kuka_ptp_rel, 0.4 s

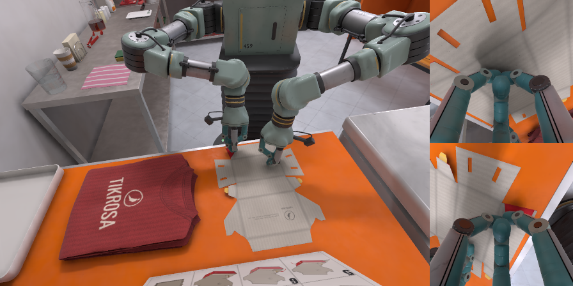R joints 96 25 -107 121 -146 92 74, 486 -73 32, 41 2 -91, -91 0 -41, 7, tips 0 -4 141, 9 5 147, 17 -9 108. L joints 99 21 -112 101 -115 71 77, 517 38 15, 18 -14 -97, 96 25 14, 6, tips 0 6 142, 7 -4 145, 17 10 108. Torso joints 273. Base. Camera 943 -43 571, -66 -14 -74, -12 99 -8

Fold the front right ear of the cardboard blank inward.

R: PTP_REL {A1 -0.35, A2 -0.06, A3 -0.21, A4 0.01, A5 -0.45, A6 -0.08, A7 0.26}
R: GRIP(6.3)
L: GRIP(12.4)
L: SET_index({index_x -1.9, index_y 0.8, index_z 0.0})
